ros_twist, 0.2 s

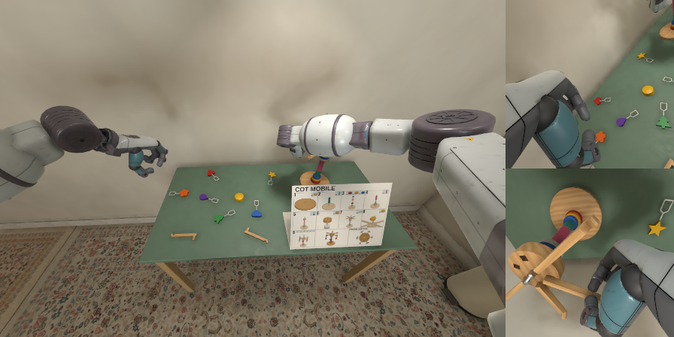R 908 -328 269, 73 -68 -6, -1 9 -100, 0, tips 24 43 133, 27 71 136, 9 55 80. L 619 331 367, 1 1 -100, -92 39 0, 8, tips 24 -38 133, 26 -78 135, 9 -54 92. Base. Head -2 43. Camera 161 -3 789, 73 -3 -69, -4 -100 0

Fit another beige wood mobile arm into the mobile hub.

right_twist: {linear: {x: 0.059, y: -0.052, z: -0.001}, angular: {x: 0.05, y: 0.00, z: -0.76}}
right_gripper: {position: 0.000}
right_thumb: {thumb_x: 0.000, thumb_y: 0.000, thumb_z: 0.000}
right_index: {index_x: 0.004, index_y: -0.005, index_z: 0.000}
right_middle: {middle_x: 0.000, middle_y: 0.000, middle_z: 0.000}
left_twist: {linear: {x: 0.000, y: 0.000, z: 0.000}, angular: {x: 0.00, y: 0.00, z: 0.00}}
left_gripper: {position: 0.007}
left_thumb: {thumb_x: 0.000, thumb_y: 0.000, thumb_z: 0.000}
left_index: {index_x: 0.000, index_y: 0.000, index_z: 0.000}
left_middle: {middle_x: 0.000, middle_y: 0.000, middle_z: 0.000}
cmd_vel: {linear: {x: 0.000, y: 0.000}, angular: {z: 0.00}}
head: {pan: 0.00, tilt: 0.00}
